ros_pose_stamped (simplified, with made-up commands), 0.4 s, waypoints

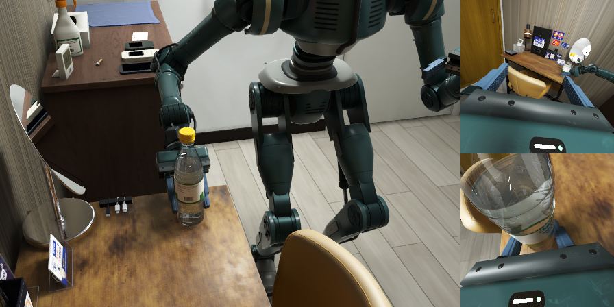R 406 -450 41, 82 2 -57, 3 -100 0, 57. L 421 100 279, 49 -87 -7, -87 -48 -5, 110. Camera 1169 -540 670, -82 19 -55, 22 98 0
right_pose: {position: {x: 0.4059, y: -0.4495, z: 0.0415}, orientation: {x: -0.885, y: -0.014, z: -0.466, w: 0.005}}
right_gripper: {position: 0.0568}
left_pose: {position: {x: 0.4213, y: 0.1001, z: 0.2786}, orientation: {x: 0.622, y: -0.385, z: 0.596, w: 0.331}}
left_gripper: {position: 0.1100}

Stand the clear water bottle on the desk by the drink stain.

right_pose: {position: {x: 0.4050, y: -0.4494, z: 0.0393}, orientation: {x: -0.884, y: -0.014, z: -0.467, w: 0.004}}
right_gripper: {position: 0.0518}
left_pose: {position: {x: 0.4211, y: 0.1005, z: 0.2789}, orientation: {x: 0.622, y: -0.385, z: 0.596, w: 0.331}}
